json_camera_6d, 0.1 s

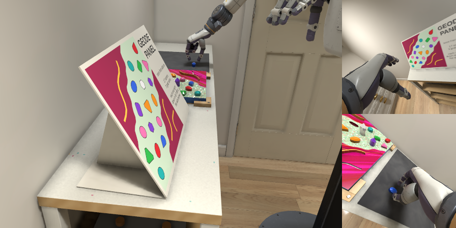R 108 -263 1311, -5 89 46, -99 -9 6, 16, tips 15 25 125, 15 68 125, 6 43 74, -10 40 66, -22 39 59. L 248 -176 566, -34 89 30, 86 15 49, 96, tips 15 12 123, 21 -106 124, 4 -106 125, -13 -107 122, -28 -104 102. Base. Camera 1257, 2 -89 -45
{"right": {"position": [0.108, -0.263, 1.311], "rotation": [-0.095, 0.451, -0.887, -0.994, -0.091, 0.059], "gripper": 0.016, "thumb": [0.015, 0.025, 0.125], "index": [0.015, 0.068, 0.125], "middle": [0.006, 0.043, 0.074], "ring": [-0.010, 0.040, 0.066], "little": [-0.022, 0.039, 0.059]}, "left": {"position": [0.248, -0.176, 0.566], "rotation": [-0.393, -0.427, 0.814, 0.855, 0.155, 0.494], "gripper": 0.096, "thumb": [0.015, 0.012, 0.123], "index": [0.021, -0.106, 0.124], "middle": [0.004, -0.106, 0.125], "ring": [-0.013, -0.107, 0.122], "little": [-0.028, -0.104, 0.102]}, "base": [0.000, 0.000, 0.000]}

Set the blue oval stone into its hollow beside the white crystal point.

{"right": {"position": [0.108, -0.256, 1.314], "rotation": [-0.032, 0.454, -0.891, -0.998, -0.064, 0.004], "gripper": 0.016, "thumb": [0.015, 0.025, 0.125], "index": [0.014, 0.068, 0.125], "middle": [0.006, 0.043, 0.074], "ring": [-0.010, 0.040, 0.066], "little": [-0.021, 0.039, 0.060]}, "left": {"position": [0.248, -0.176, 0.566], "rotation": [-0.393, -0.427, 0.814, 0.856, 0.155, 0.494], "gripper": 0.096, "thumb": [0.015, 0.012, 0.123], "index": [0.021, -0.106, 0.124], "middle": [0.004, -0.106, 0.125], "ring": [-0.013, -0.107, 0.122], "little": [-0.028, -0.104, 0.102]}, "base": [0.000, 0.000, 0.000]}
